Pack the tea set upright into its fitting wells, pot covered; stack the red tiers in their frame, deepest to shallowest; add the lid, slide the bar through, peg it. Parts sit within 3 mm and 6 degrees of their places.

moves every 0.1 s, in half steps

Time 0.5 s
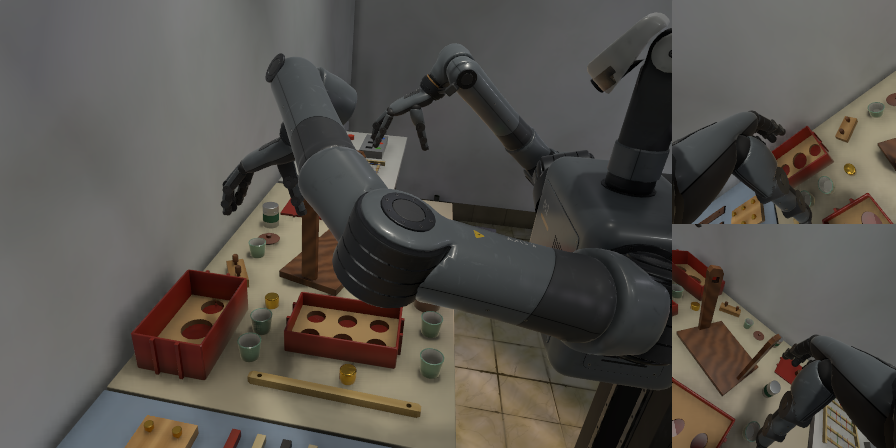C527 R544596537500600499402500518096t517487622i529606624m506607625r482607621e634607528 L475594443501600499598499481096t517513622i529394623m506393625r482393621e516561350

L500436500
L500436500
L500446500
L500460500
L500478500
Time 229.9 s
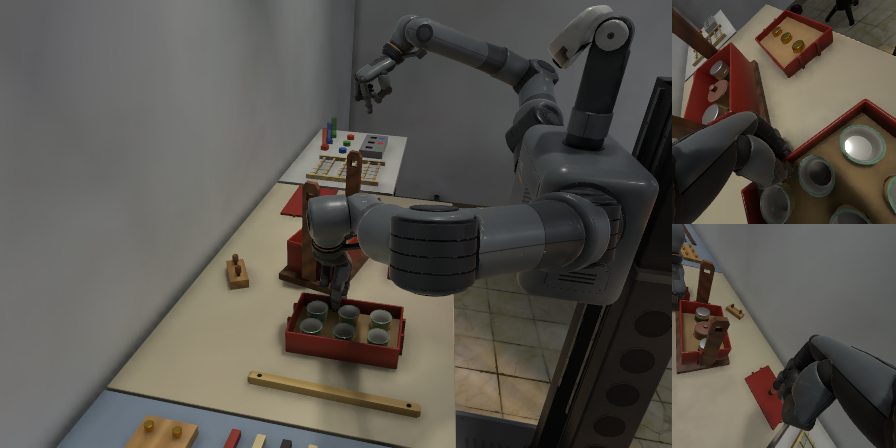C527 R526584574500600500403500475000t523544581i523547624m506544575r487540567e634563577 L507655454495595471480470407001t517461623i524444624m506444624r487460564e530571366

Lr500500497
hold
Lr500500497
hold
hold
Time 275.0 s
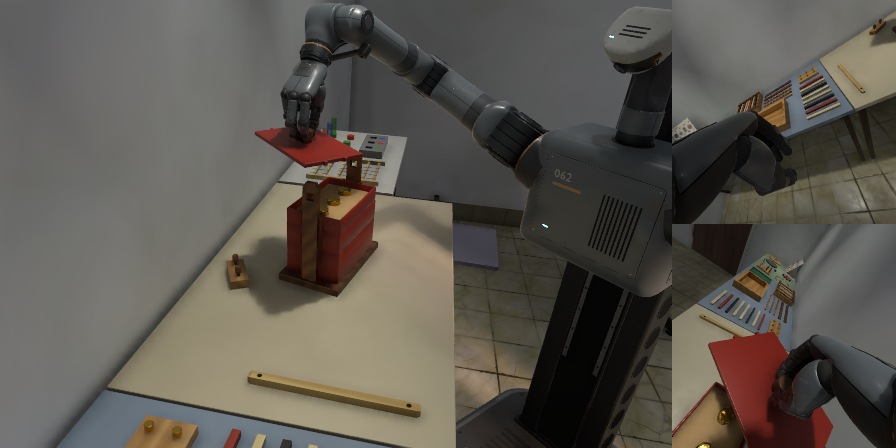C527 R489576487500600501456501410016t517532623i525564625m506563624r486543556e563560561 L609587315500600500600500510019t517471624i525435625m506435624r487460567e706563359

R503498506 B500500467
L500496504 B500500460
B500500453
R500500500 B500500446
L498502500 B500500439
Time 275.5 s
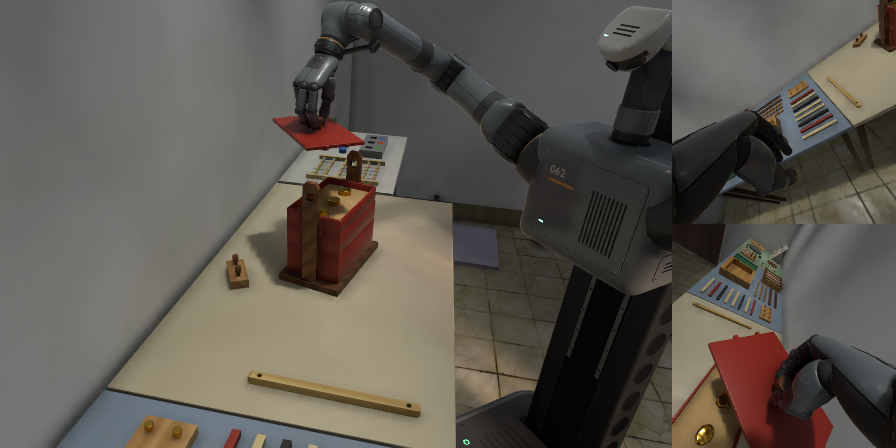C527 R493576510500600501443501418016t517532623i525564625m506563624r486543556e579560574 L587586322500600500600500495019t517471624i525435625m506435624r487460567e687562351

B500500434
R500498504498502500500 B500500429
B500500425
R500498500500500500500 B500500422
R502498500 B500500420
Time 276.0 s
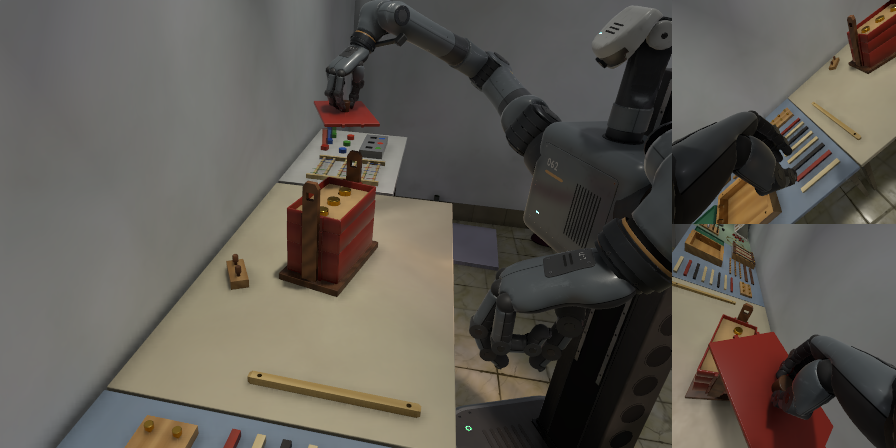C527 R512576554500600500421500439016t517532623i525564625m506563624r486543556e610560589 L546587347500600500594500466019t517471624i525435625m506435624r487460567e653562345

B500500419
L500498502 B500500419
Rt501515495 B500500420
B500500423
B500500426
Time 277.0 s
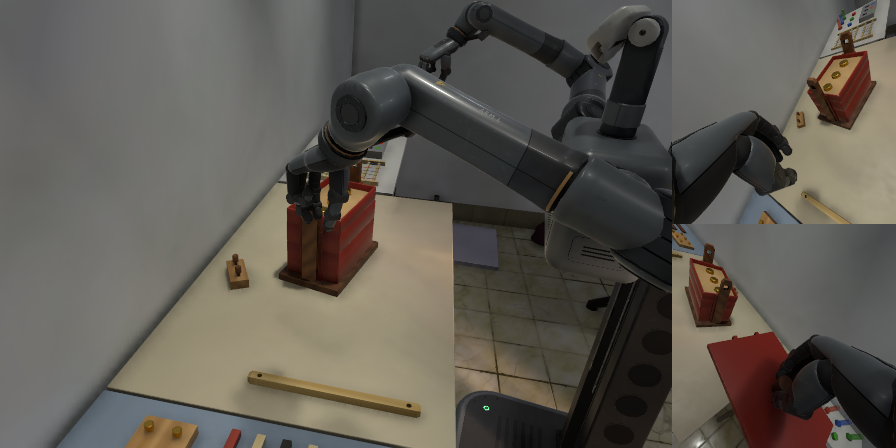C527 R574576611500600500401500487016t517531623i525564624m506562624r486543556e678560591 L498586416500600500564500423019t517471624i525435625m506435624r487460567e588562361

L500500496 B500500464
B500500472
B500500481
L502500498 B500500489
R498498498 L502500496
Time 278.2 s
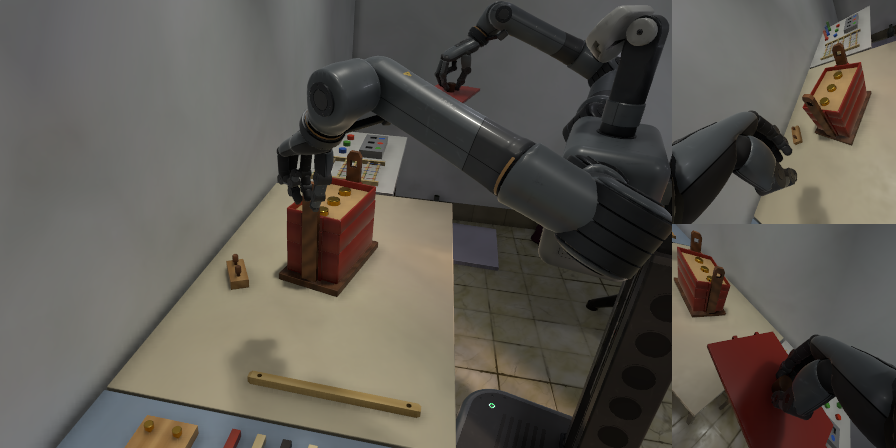C527 R590576618500600500400500498016t517531623i525564624m506562624r486543556e689560587 L493586433500600500555500416019t517471624i525435625m506435624r487460567e578563367

hold
R491498487
R477498470
R461500447
R448500430500498500500
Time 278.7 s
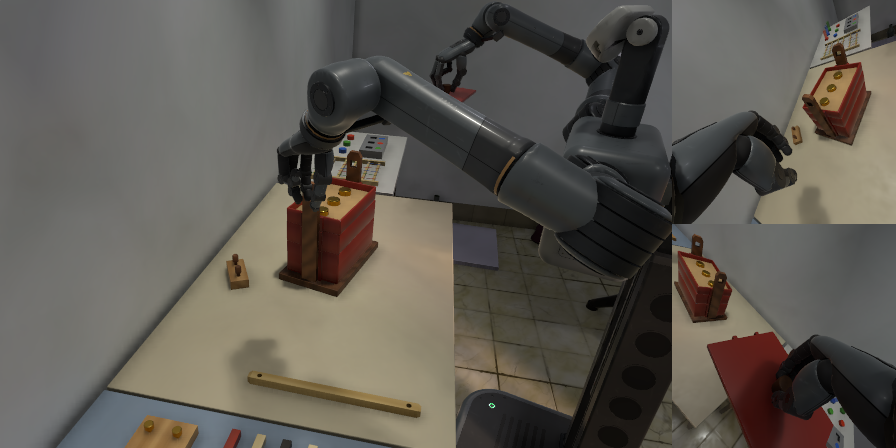C527 R583576610501600500400501498016t517531623i525564624m506562624r486543556e688559588 L493586433500600500555500416019t517471624i525435625m506435624r487460567e578563367

R439498419
R436498415
R436500415
R436498415500498502500
R438498415
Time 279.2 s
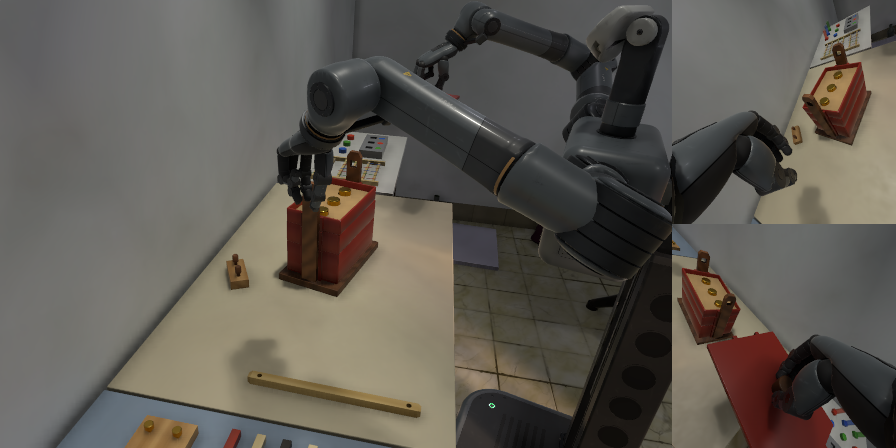C527 R566576587501600500400501497016t517531623i525564624m506562624r486543556e677554591 L493586433500600500555500416019t517471624i525435625m506435624r487460567e578563367

R436498415e444470505
R436500415500498500500
R436498413
R436500415
R436500415500498502500
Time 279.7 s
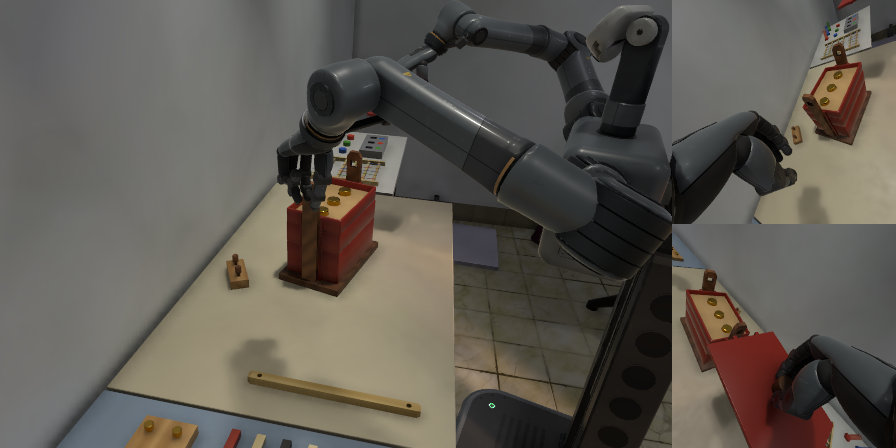C527 R548576563501600500400501496016t517531623i525564624m506562624r486543556e659546592 L493586433500600500555500416019t517471624i525435625m506435624r487460567e578562367

R436500415
R438498415e424472479
R438498415498498502500e423470471
R436498415
R436498415
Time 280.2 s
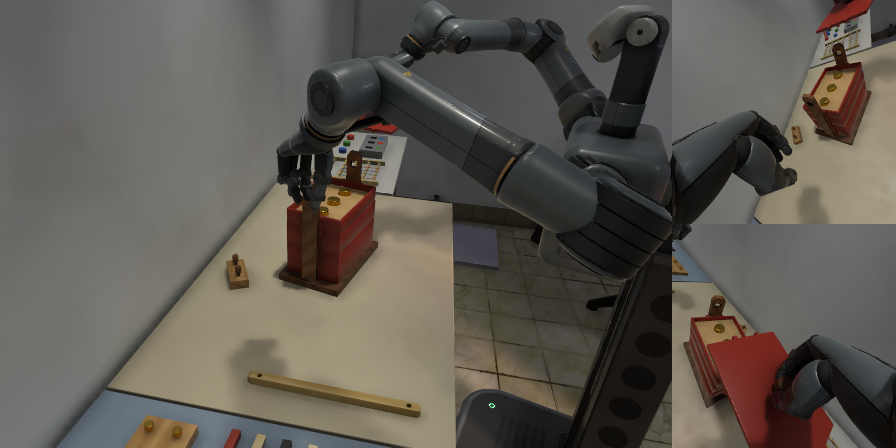C527 R530576539501600500400501494016t517531623i525564624m506562624r486543556e636539585 L493586433500600500555500416019t517471624i525435625m506435624r487460567e578562367

R436500415
R436500415500498502500e423484448
R438502415e427486442
R441512419500498502500e429496442
R441526423e433506444
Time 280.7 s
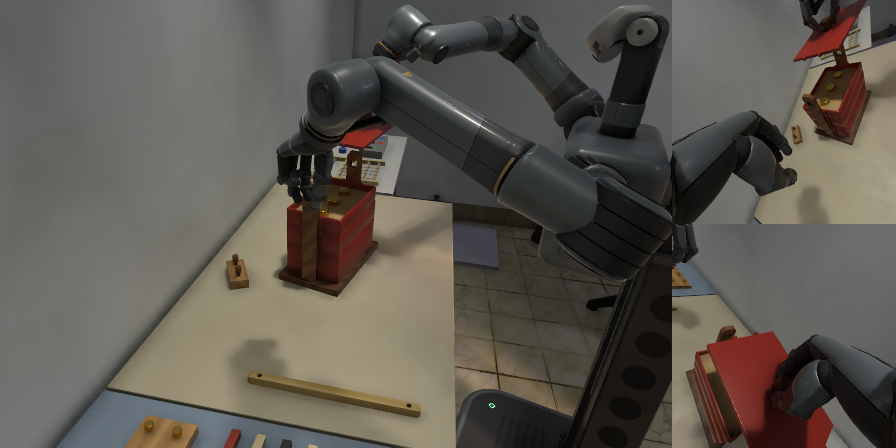C527 R513578516501600500400501493016t517531623i525564624m506562624r486543556e614536571 L493586433500600500555500416019t517471624i525435625m506435624r487460567e578563367

R446542430e439512447
R455552442e448518456
R473548464500498502500e468516475
R489538487
R498520500
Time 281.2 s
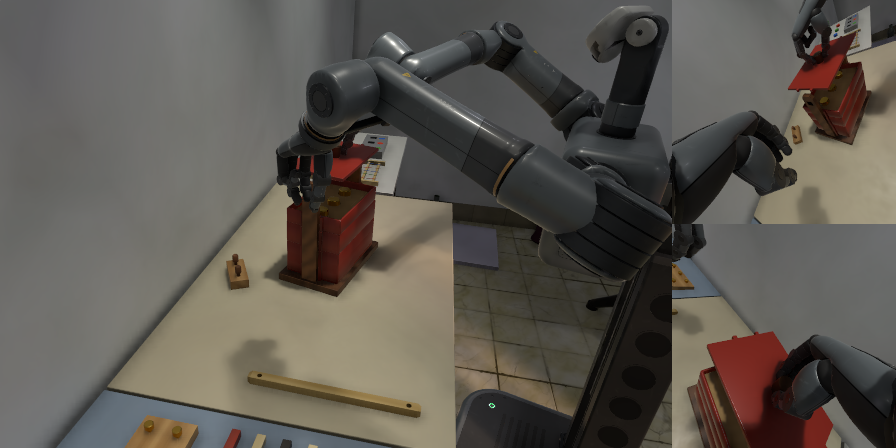C527 R504590504500600501400500492016t517531623i525564624m506562624r486543556e603540561 L493587433500600500555500416019t517471624i525435625m506435624r487460567e578563367

R500506504
hold
hold
hold
hold
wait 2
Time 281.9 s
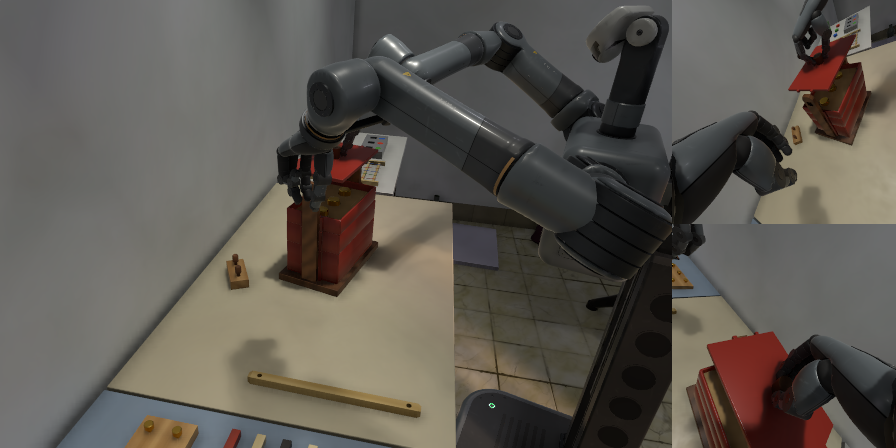C527 R504590505500600500400500492016t517531623i525564624m506562624r486543556e602540561 L493586433500600500555500416019t517471624i525435625m506435624r487460567e578563367

R502500500500502498500
R502504500502502496500
R502504502504502496500
R502506502
R500510500
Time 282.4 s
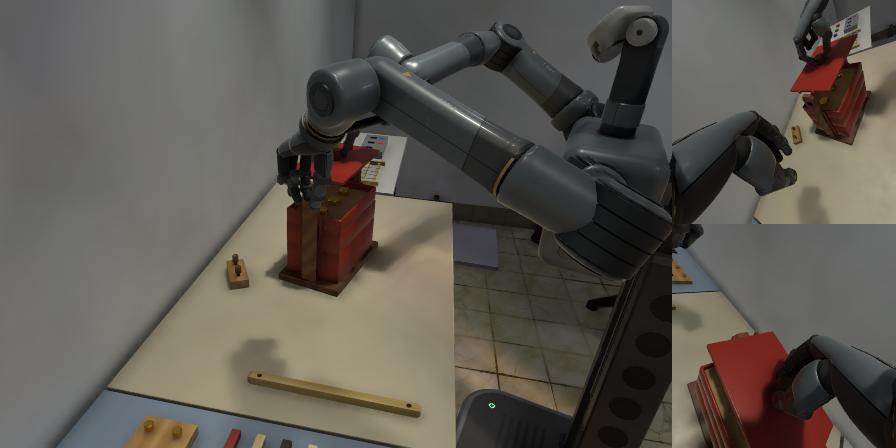C527 R505592505503600502400503493016t517531623i525564624m506562624r486543556e602540560 L493586433500600500555500416019t517471624i525435625m506435624r487460567e578563367

R500514500
R500508498
R500504496
R500504498
R502508500498502500500
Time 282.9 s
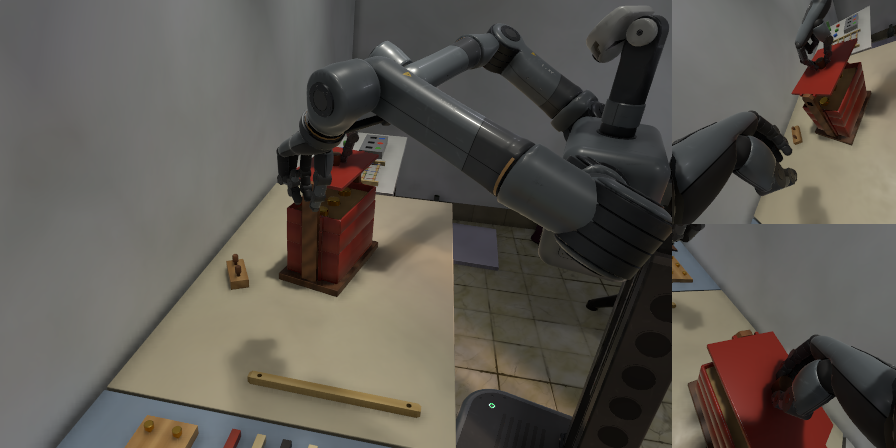C527 R504595504503600502400503494016t517531623i525564624m506562624r486543556e601541560 L493586433500600500555500416019t517471624i525435625m506435624r487460567e578563367

R502514502496502502500
R500518504494500503500
R502512502
R502504502
hold
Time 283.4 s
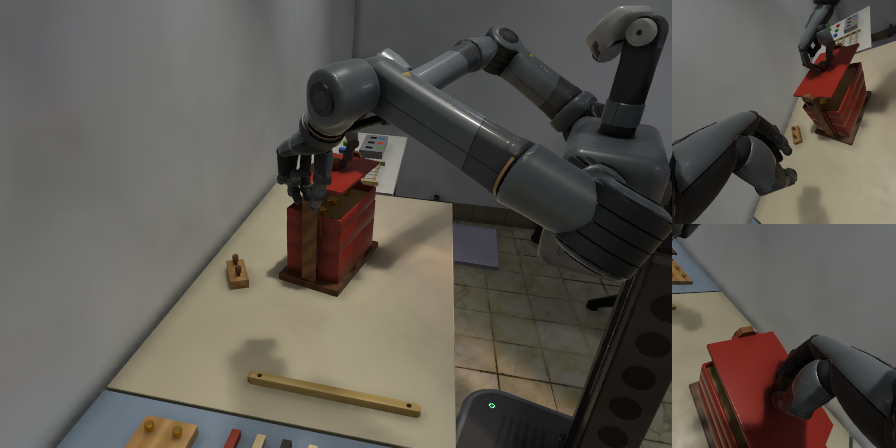C527 R505598505502600499400502494016t517531623i525564624m506562624r486543556e601543562 L493586433500600500555500416019t517471624i525435625m506435624r487460567e578563367

R500498500
hold
hold
R500512500
R500526500e498502500
R502536500
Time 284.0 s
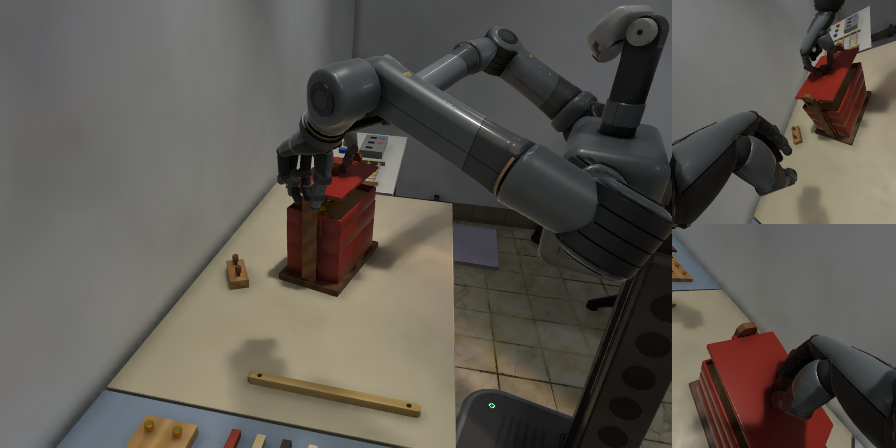C527 R504602505502600499400502494016t517531623i525564624m506562624r486543556e601543562 L493586433500600500555500416019t517471624i525435625m506435624r487460567e578563367

R502538500
R500538500
R500536500
R502530500
R502522500
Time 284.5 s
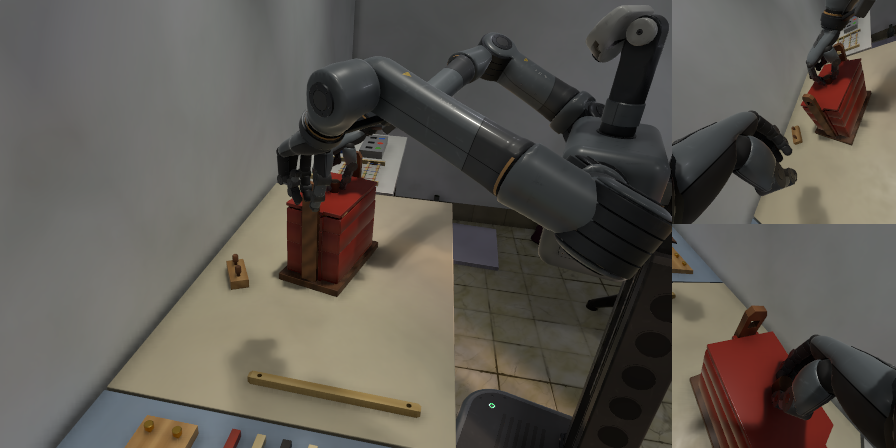C527 R505611505502600499400502494016t517531623i525564624m506562624r486543556e599547563 L493586433500600500555500416019t517471624i525435625m506435624r487460567e578562367

R500512500
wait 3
Rt503517495
hold
hold
Rt501508498i500495498m500496498
R500500500t499500500i500499500m500499500
Rt500499500i500501500m500501500
Rt500499500i500502500m500502500
Rt500498500i500502500m500503500
Rt500498500i500503500m500503500
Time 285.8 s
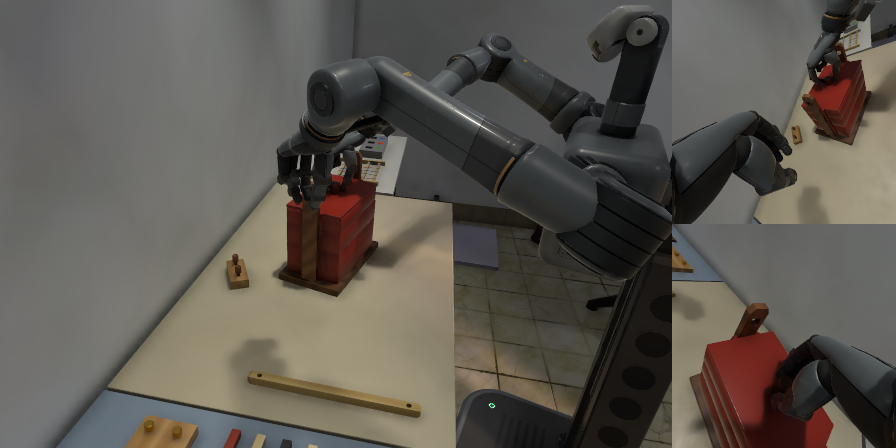C527 R505612505502600499400502494021t516528623i525566624m506565624r486543556e599547563 L493586433500600500555500416019t517471624i525435625m506435624r487460567e578562367

Rt500495500i500504500m500505500r500499504
Rr500499505
Rr500500506
R500496500i500501500r500499505 L500502498t500502500i500498500m500498500
R500482500r500499505 L501510492500506500500t500505500i500495500m500495500
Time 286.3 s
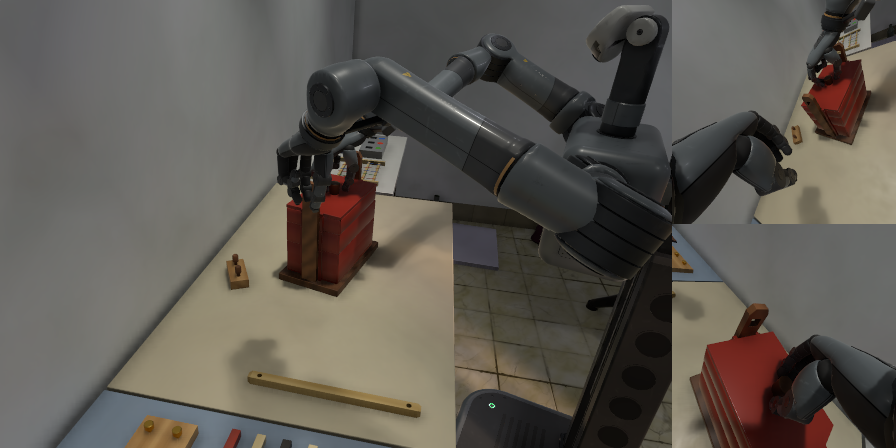C527 R505611505502600499400502494030t516524623i526570624m506569624r487541563e599547563 L493587432500600500554500416021t517472624i525434625m506434624r487460567e578562367

R502464502e510482497 L502522482500514500500
R509440509r500499502e520472502 L501540470500522500500
R516420521e529470512 L503556460500530500500
R532420541e545472530 L504564453500534500500
R545432560e560476545 L504566451500536500500
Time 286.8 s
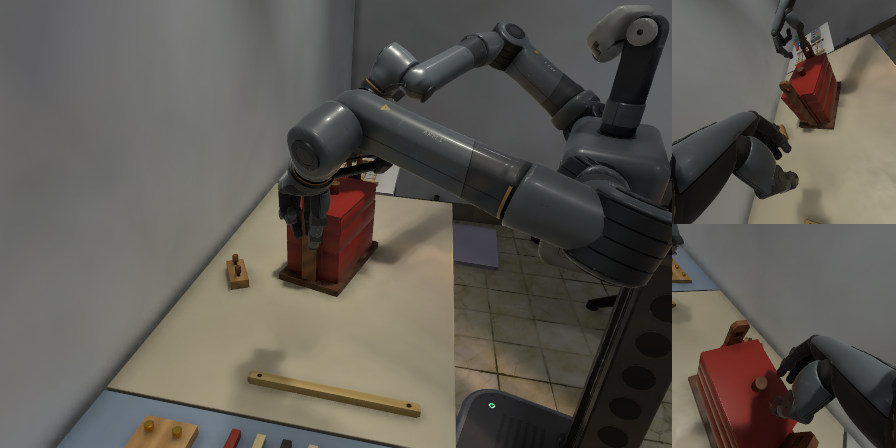C527 R510593511501600499400501494030t516523623i526570624m506570624r487540566e606541567 L493601422500600500531500405029t516476624i526430625m506430625r487460567e579564366

R555442574500500500500e569482552 L504568451500538500500
R557448577e573486552 L502568452500538500500
R559456579502502500500 L502568452500538500500
R561468581 L502568454500538500500
R564480585 L503570460498538500500
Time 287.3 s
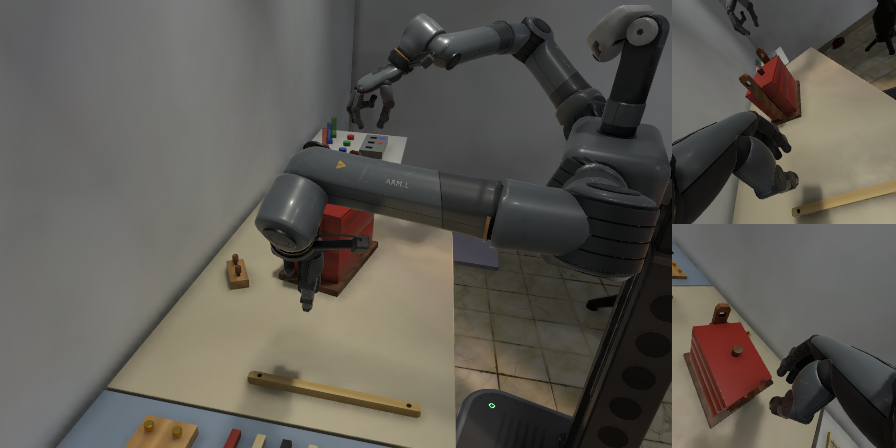C527 R524582531500600499400500495030t516523623i526570624m506570624r487540566e626538581 L494618410500600501498501400029t516476624i526430625m506430625r487460567e575563368

R566490587e582512541 L503574466498536500500
R566496589e583514533 L501582470500526500500
R566500587500502498500 L500590474500516500500
R566502587 L500594480
R564500587 L501590486
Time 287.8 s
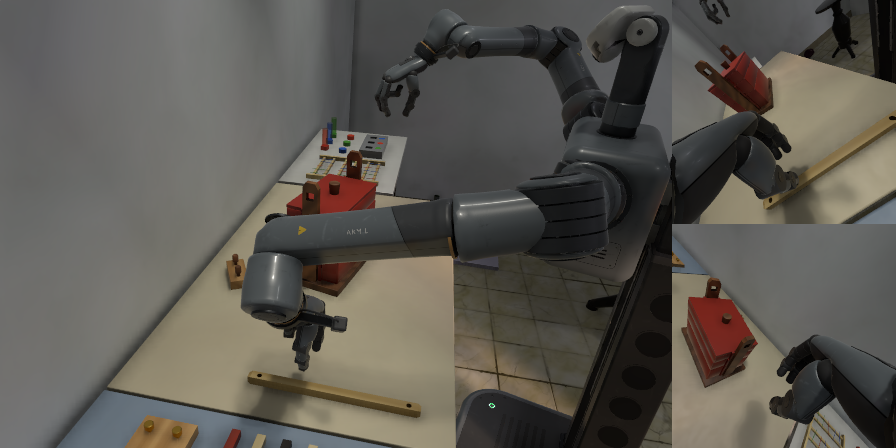C527 R542580554500600499400500496030t516523623i526570624m506570624r487540566e650544590 L494642402501600501477501403029t516476624i526430625m506430625r487460567e566562373

R566502587 L501572492
R566502587 L500546498
R566500587502502498500 L500522500
R566500587
R564500585
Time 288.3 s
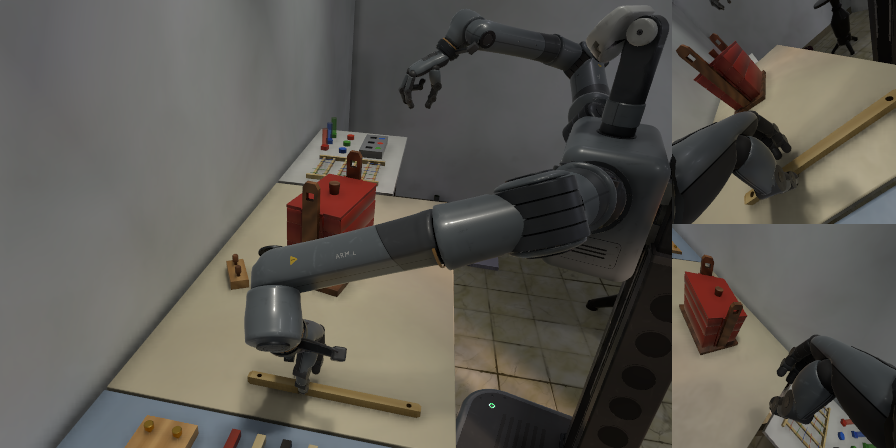C527 R562580581500600499400500497030t516523623i526570624m506570624r487540566e671552592 L494653401501600500477501403029t516476624i526430625m506430625r487460567e561563376

R564500585
R564502587500502498500
R566504587
R566506585
R564508585
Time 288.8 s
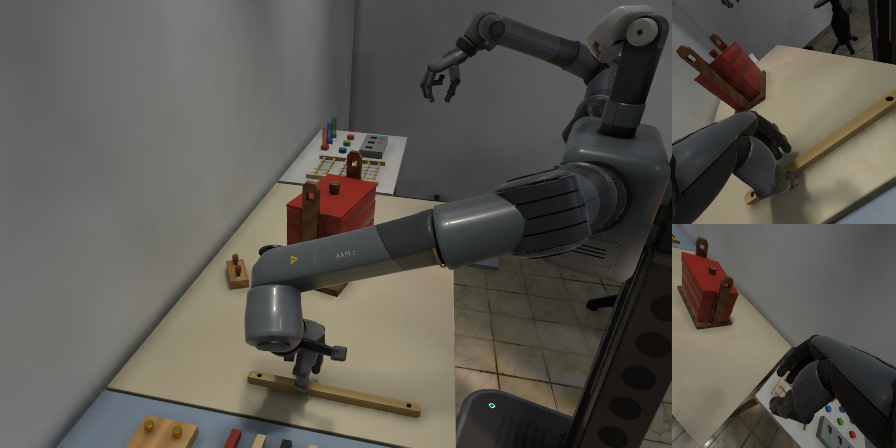C527 R580581604500600499400500497030t516523623i526570624m506570624r487540566e686558589 L494653401501600500477501403029t516476624i526430625m506430625r487460567e561563375

R561508581
R555512574502502500500e523518492
R536520549
R518524523
R505518508500500498500
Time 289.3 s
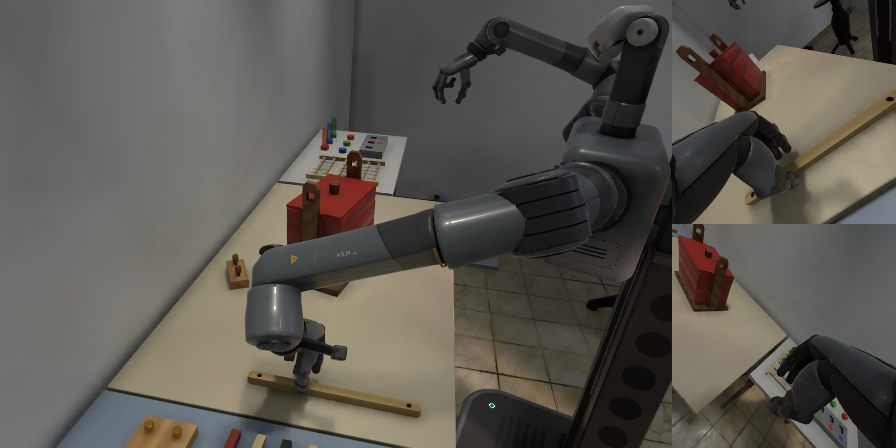C527 R590586618500600500400500498030t516523623i526570624m506570624r487540566e692562586 L494653401500600500477500403029t516476624i526430625m506430625r487460567e561563375

R500506502
hold
hold
L500512500500500502500
L500522500498502502500t500495500i500504500m500503500
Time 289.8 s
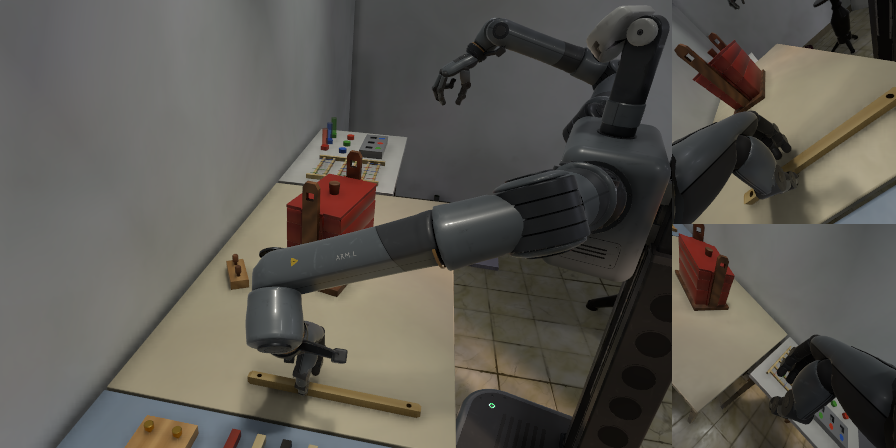C527 R590587618501600499400501498030t516523623i526570624m506570624r487540566e692562586 L494655401500600500477500403029t516476624i526430625m506430625r487460567e561563376

L500526500t500493500i499506500m500505500
L500524500i499506500m500505500
L500516500t500495500i499506500m500505500
Lt500495500i499506500m500505500
Lt500495500i499506500m500505500
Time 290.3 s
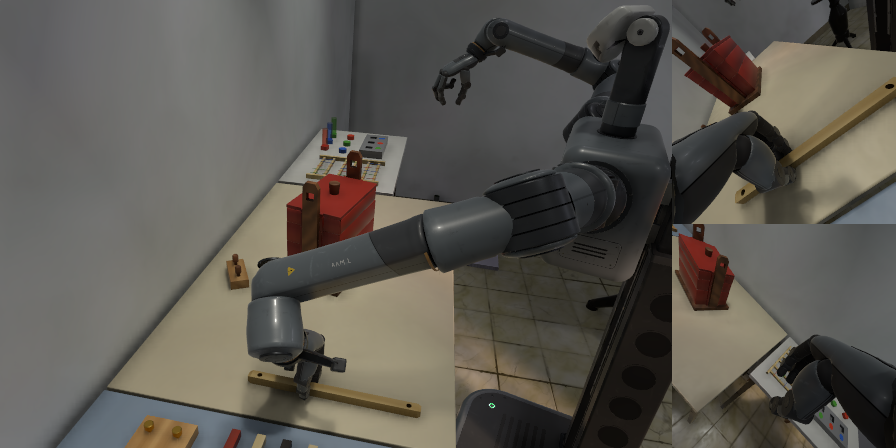C527 R590587618501600499400501498030t516523623i526570624m506570624r487540566e692562586 L494658402500600500477500403014t516468624i525438626m506438625r487460567e559564377

Lt500499499i500503499m500505500
Lt501494498i500505498m500502499
Lt502487496i499507497m500504497r500500497
Lt502481494i499509497m500506496
Lt502480494i499510497m500507497r500500497
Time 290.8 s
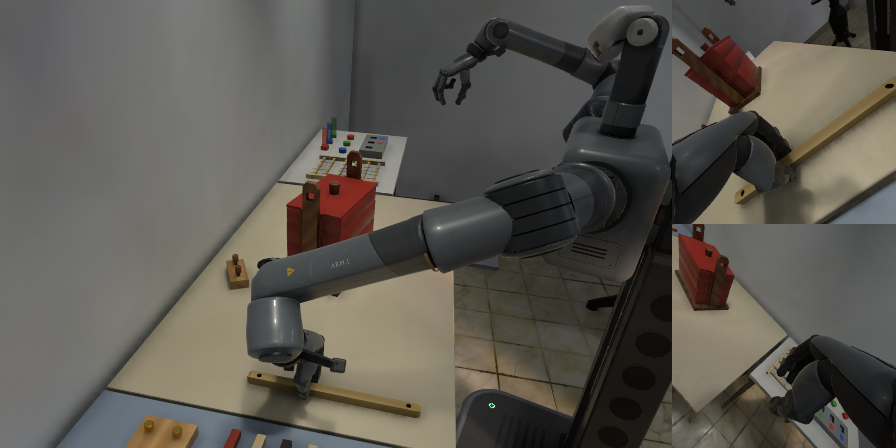C527 R590587618501600500400501498030t516523623i526570624m506570624r487540566e692562586 L494659401500600500477499403011t516467624i525440625m506439624r487459564e559564377

Lr500500497
Lr500500497
Lr500500497
hold
Lr500500497
hold
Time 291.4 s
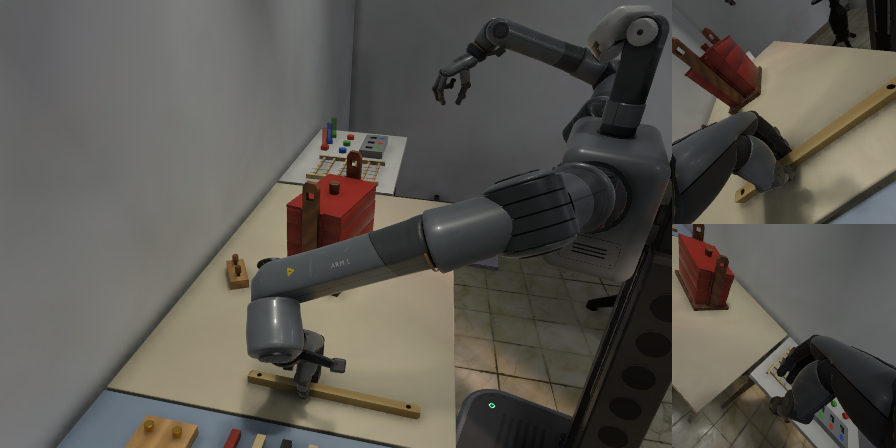C527 R590587618501600500400501498030t516523623i526570624m506570624r487540566e692562586 L494659401500600500477500403011t516467624i525440625m506439624r487459560e559564377

L502500500
L500486500r500499498
L500466500
L496438504
L493420511500498500500i499511496m500508496r500498499
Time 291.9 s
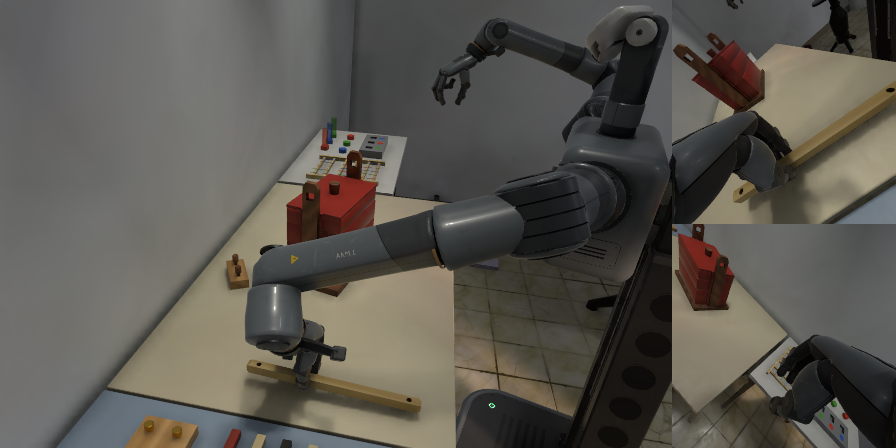C527 R590587618501600500400501498030t516523623i526570624m506570624r487540566e692562586 L494651402499600500477500403011t516466624i525439625m506439624r487458557e562563375

L489420517500490500500
L486432519500482500500
L484446519502474498500
L484456519502468498500
L482460522500466500500
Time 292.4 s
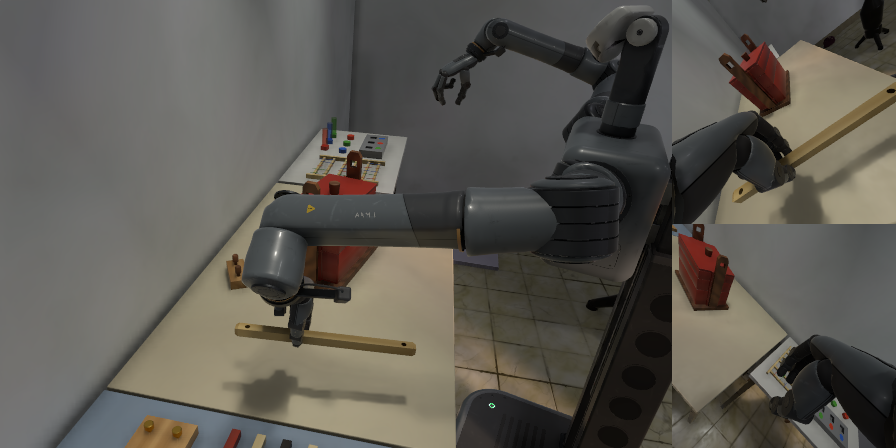C527 R590587618501600500400501498030t516523623i526570624m506570624r487540566e692562586 L490634407500600500496500400011t516467624i525440625m506439624r486457556e569562371

L482460524500464500500
R500500500 L480462526502464500500
L478464528502464500500
L476464528500464498500
L477464530500466498500
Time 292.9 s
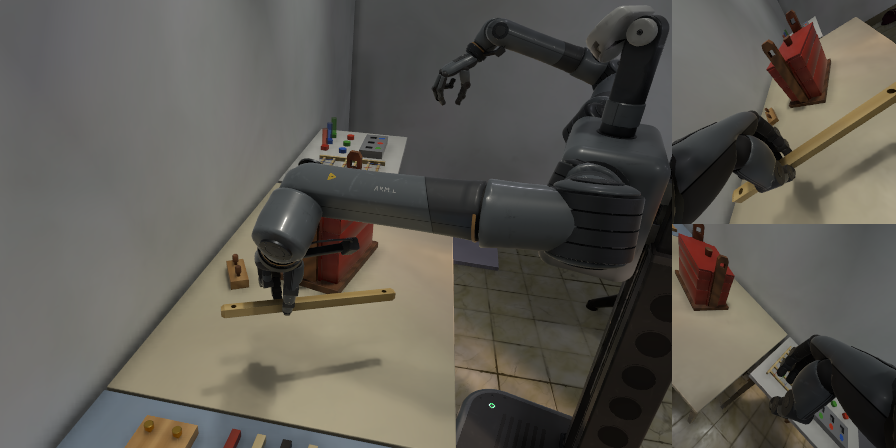C527 R590587618501600500400501498030t516523623i526570624m506570624r487540566e692562586 L484623414501600500530500405011t516467624i525440625m506439624r486457556e573562369

L477466530500466500500
L479466530500464500500
L478466528500464500500
L476464528500464500500
L476464528500464500500
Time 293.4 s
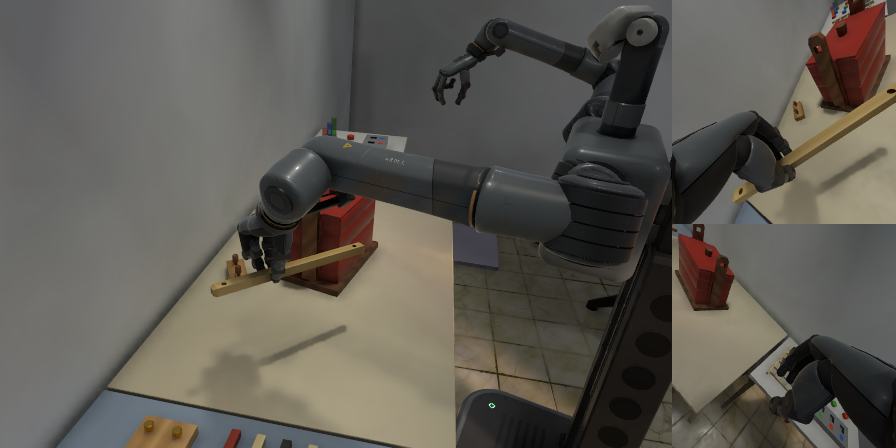C527 R590587618501600500400501498030t516523623i526570624m506570624r487540566e692562586 L477614422501600500560499420011t516467624i525440625m506439624r486457556e573561369

L477464530502464500500
L477464530502464500500
L478466528500466500500
L480470526500466500500
L482476524500470500500
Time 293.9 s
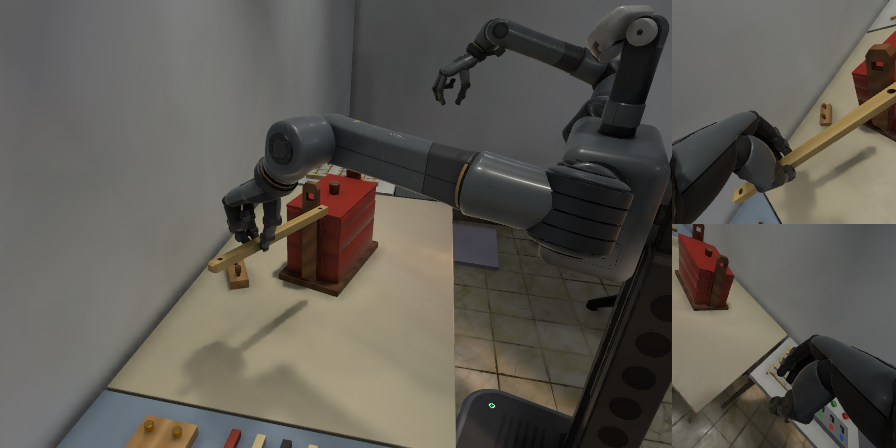C527 R590587618501600500400501498030t516523623i526570624m506570624r487540566e692562586 L471604430502600501583499445011t516467624i525440625m506439624r486457556e569560372

L487494517500480500500t504481493m500507497
L493512509500490500500
L496512502
hold
hold
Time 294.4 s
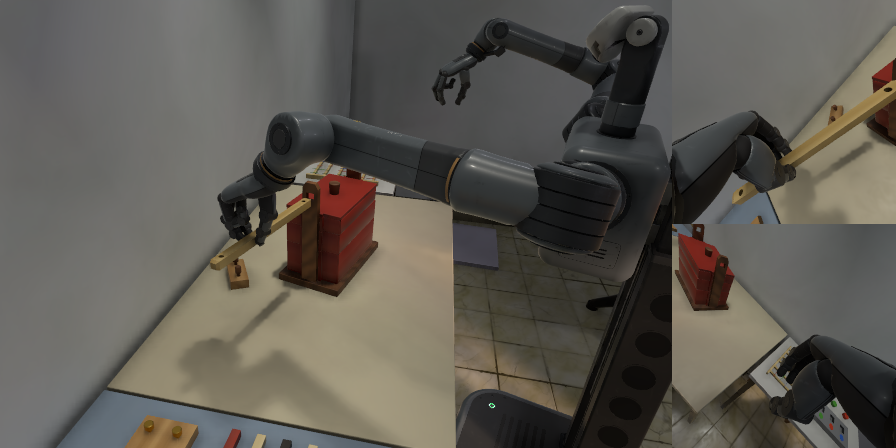C527 R590587618501600500400501498030t516523623i526570624m506570624r487540566e692562586 L469605433502600501588499453010t517466624i525439625m506439624r486457556e567560373

L502500500
hold
L500500500
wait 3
L505500508504496500500
L507502513506494499500
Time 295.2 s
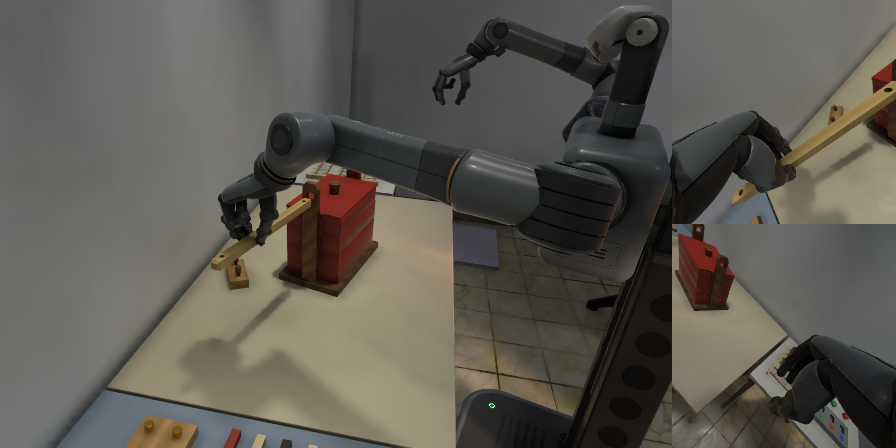C527 R590587618501600500400501498030t516523623i526570624m506570624r487540566e692562586 L469605433502600502588499453010t517466624i525439625m506439624r486457556e567560373

L505502510
L502500504t502482493
L503500506502500500500
L505500510
L507498513
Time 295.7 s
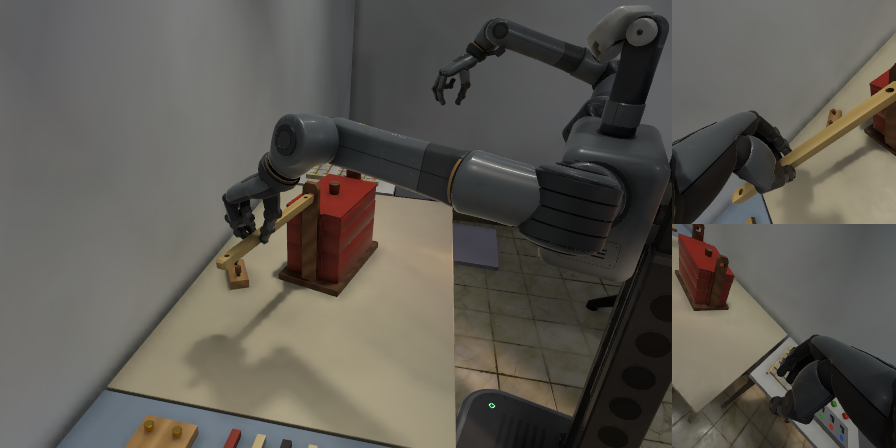C527 R590587618501600500400501498030t516523623i526570624m506570624r487540566e692562586 L471605436502600505590500455011t516467623i525440625m506439624r486457556e567560373

L507498513
hold
hold
hold
hold
hold
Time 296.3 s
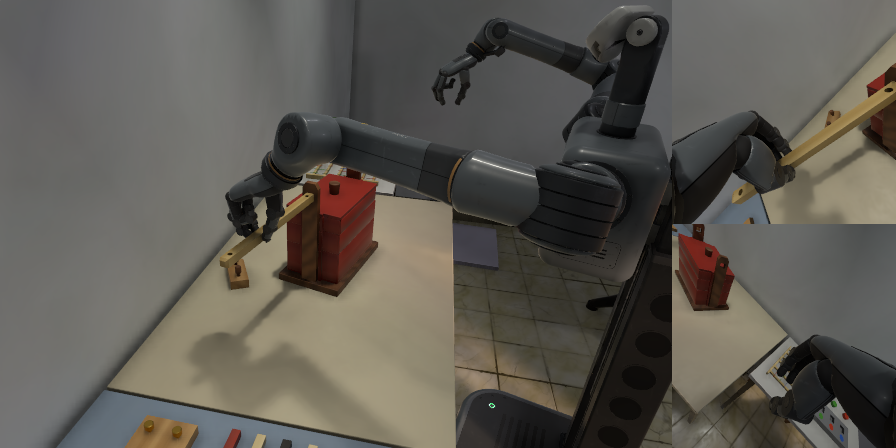C527 R590586618501600500400501498030t516523623i526570624m506570624r487540566e692562586 L471605437502600505590500456010t516467623i525440625m506439624r486457556e567560373

L500498498
L497498492
L495498492
L498500496
hold
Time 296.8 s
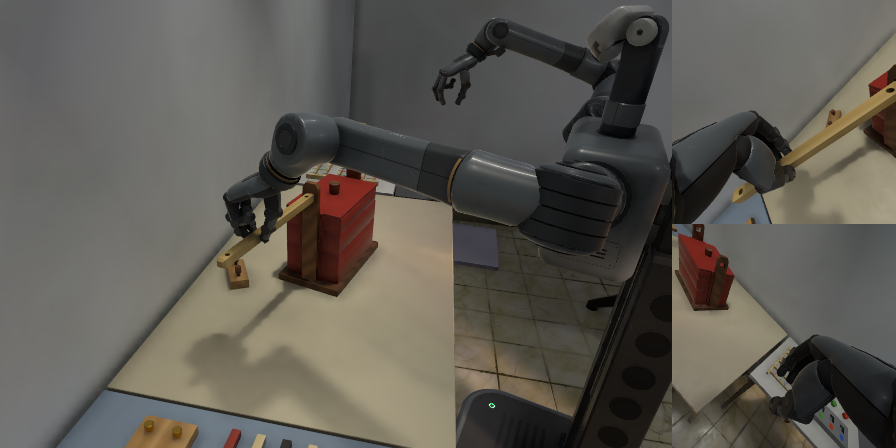C527 R590587618501600500400501498030t516523623i526570624m506570624r487540566e692562586 L471605436502600505589500455011t516467623i525440625m506439624r486457556e567560373

hold
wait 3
L500500496500498502500
L497498492500496504500
L497498492
L500500498
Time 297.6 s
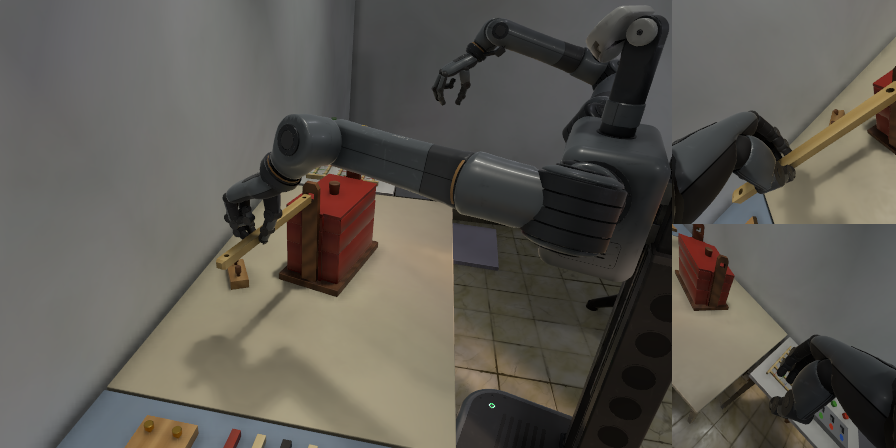C527 R590587618501600500400501498030t516523623i526570624m506570624r487540566e692562586 L470605435500600505590502457011t516467623i525440625m506439624r486457556e568560372

L502500504
L505500510
L507500513
L507500513
hold
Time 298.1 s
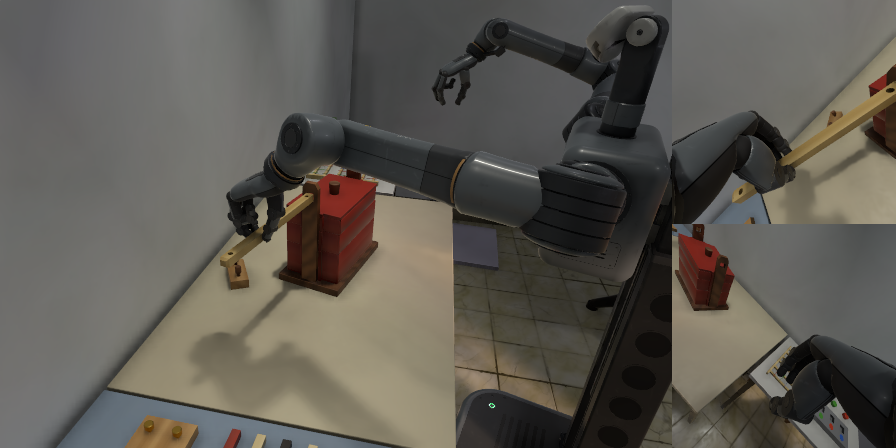C527 R590587618501600500400501498030t516523623i526570624m506570624r487540566e692562586 L472605437500600505590502457011t516467623i525440625m506439624r486457556e568560372

hold
hold
hold
hold
L507500513
L515500531
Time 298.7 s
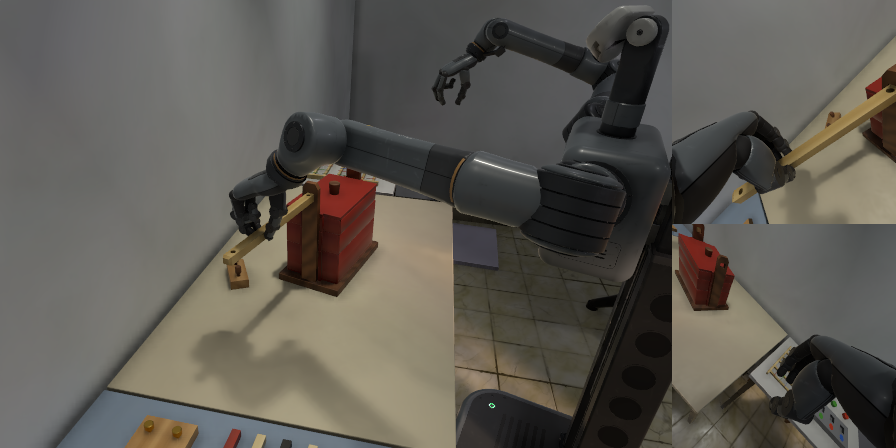C527 R590587618501600500400501498030t516523623i526570624m506570624r487540566e692562586 L473605440500600505590502457011t516467623i525440625m506439624r486457556e568560372

L520500544
L525500554
L532502563
L534500569
L532500569
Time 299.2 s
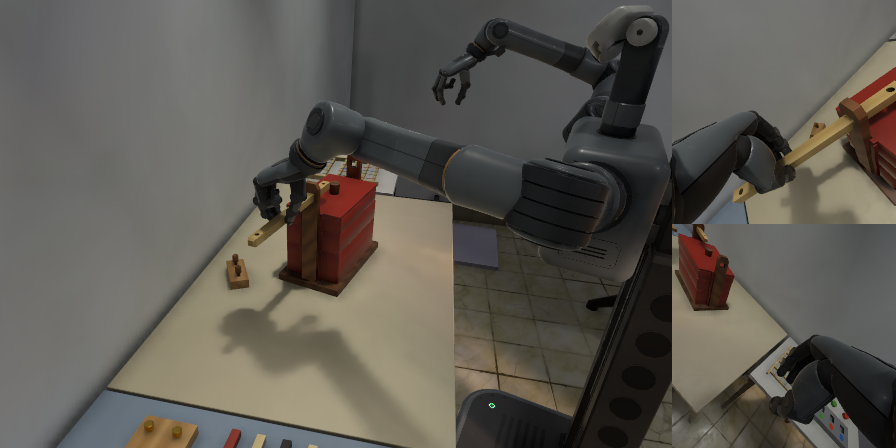C527 R590587618501600500400501498030t516523623i526570624m506570624r487540566e692562586 L481606456500600505590502457011t516467623i525440625m506439624r486457556e565559375

L532500565e481488518
L532498565
L529496562
L524500550
L517500537
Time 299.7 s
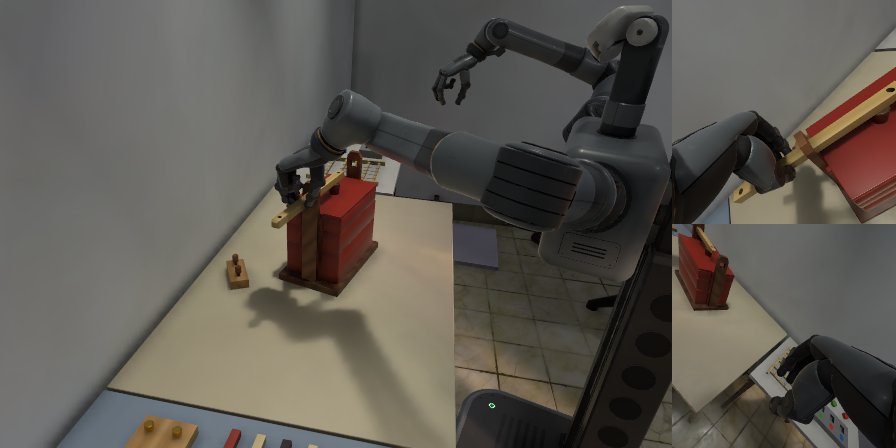C527 R590587618501600500400501498030t516523623i526570624m506570624r487540566e692562586 L488605471500600504590502457011t516467623i525440625m506439624r486457556e559557380

L510500519
hold
hold
hold
hold
L500498500t502486496i499509497m500505498
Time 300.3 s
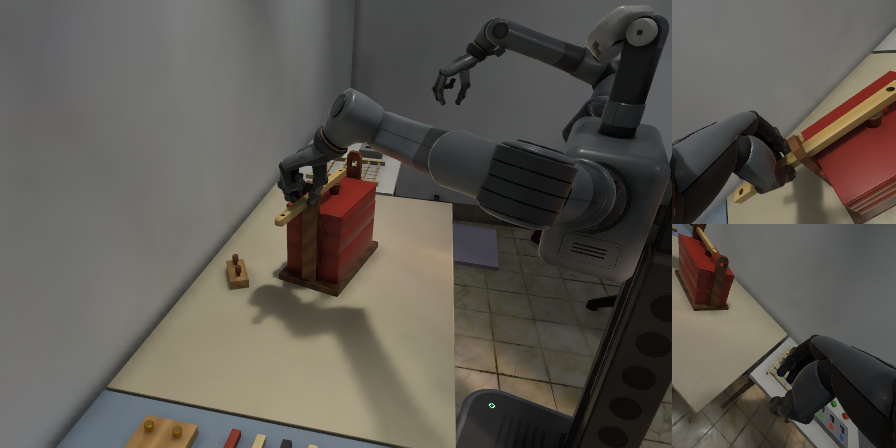C527 R590587618501600500400501498030t516523623i526570624m506570624r487540566e692562586 L489606474500600505590502457011t516467623i525440625m506439624r486457556e558557381

L500496500t501495499i500503499m500502499
Lt500501500i500499500m500499500
Lt500501500i500498500
Lt500501500i500498500m500498500
Lt500502500i500498500m500498500
